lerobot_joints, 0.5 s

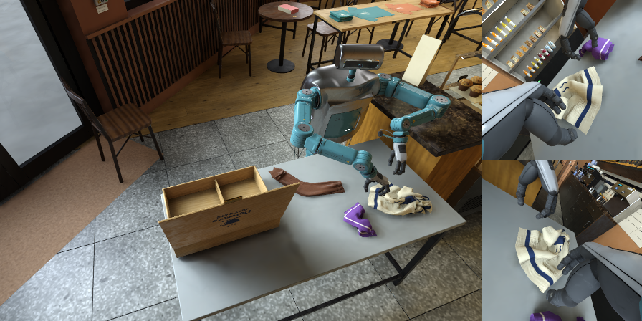R joints 105 37 -97 82 105 -50 -20, 616 -125 103, 0 0 -100, 50 87 0, 44, tips 15 17 124, 21 76 125, 4 76 125. L joints 101 32 -91 117 52 -77 74, 526 60 103, 1 0 -100, -97 26 -1, 44, tips 15 -18 124, 21 -76 125, 4 -77 125. Torso joints 197. Base. Camera 1228 -977 1162, -67 22 -70, 33 95 -2
{"right_j1.pos": 105.5, "right_j2.pos": 36.9, "right_j3.pos": -96.6, "right_j4.pos": 81.9, "right_j5.pos": 104.6, "right_j6.pos": -49.7, "right_j7.pos": -20.1, "right_grip.pos": 46, "right_thumb_x.pos": 15.4, "right_thumb_y.pos": 16.9, "right_thumb_z.pos": 123.9, "right_index_x.pos": 21.1, "right_index_y.pos": 75.7, "right_index_z.pos": 124.9, "right_middle_x.pos": 4.2, "right_middle_y.pos": 76.2, "right_middle_z.pos": 125.4, "left_j1.pos": 100.8, "left_j2.pos": 31.9, "left_j3.pos": -90.5, "left_j4.pos": 116.5, "left_j5.pos": 51.6, "left_j6.pos": -77.5, "left_j7.pos": 73.9, "left_grip.pos": 45, "left_thumb_x.pos": 15.4, "left_thumb_y.pos": -17.6, "left_thumb_z.pos": 124.3, "left_index_x.pos": 20.8, "left_index_y.pos": -75.7, "left_index_z.pos": 125.4, "left_middle_x.pos": 4.2, "left_middle_y.pos": -76.6, "left_middle_z.pos": 125.2, "t1.pos": 197.1, "forward.pos": 0.0, "left.pos": 0.0, "turn_left.pos": 0.0}

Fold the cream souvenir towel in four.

{"right_j1.pos": 105.5, "right_j2.pos": 36.9, "right_j3.pos": -96.6, "right_j4.pos": 81.9, "right_j5.pos": 104.6, "right_j6.pos": -49.7, "right_j7.pos": -20.1, "right_grip.pos": 46, "right_thumb_x.pos": 15.4, "right_thumb_y.pos": 16.1, "right_thumb_z.pos": 123.8, "right_index_x.pos": 21.0, "right_index_y.pos": 75.9, "right_index_z.pos": 124.9, "right_middle_x.pos": 4.2, "right_middle_y.pos": 76.2, "right_middle_z.pos": 125.4, "left_j1.pos": 97.1, "left_j2.pos": 32.1, "left_j3.pos": -92.3, "left_j4.pos": 113.2, "left_j5.pos": 48.2, "left_j6.pos": -71.8, "left_j7.pos": 69.8, "left_grip.pos": 31, "left_thumb_x.pos": 15.4, "left_thumb_y.pos": -24.8, "left_thumb_z.pos": 124.3, "left_index_x.pos": 20.8, "left_index_y.pos": -67.1, "left_index_z.pos": 125.4, "left_middle_x.pos": 4.2, "left_middle_y.pos": -68.0, "left_middle_z.pos": 125.2, "t1.pos": 197.1, "forward.pos": 0.2, "left.pos": 0.3, "turn_left.pos": 0.0}
